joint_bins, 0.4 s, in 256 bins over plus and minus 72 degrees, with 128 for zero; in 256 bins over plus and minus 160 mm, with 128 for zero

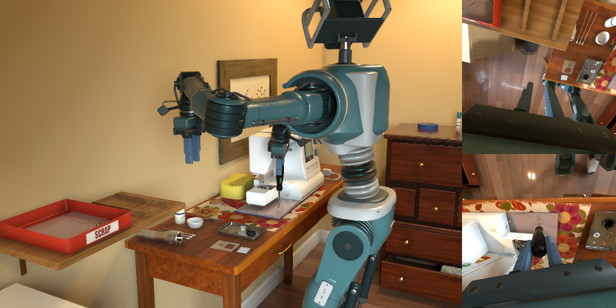R joints 76 44 -98 135 -115 99 81, 311 -181 952, 12 -24 -96, -18 95 -26, 25. L joints 91 77 -79 123 96 -99 46, 359 328 1095, 1 0 -100, 1 -100 0, 24. Torso joints 471. Base. Camera -365 1397 1382, 48 -85 -21, -87 -49 -2

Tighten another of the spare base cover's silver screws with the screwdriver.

139 127 118 128 131 121 46 1 128 128 128 128 128 128 128 57 127 128 128 128
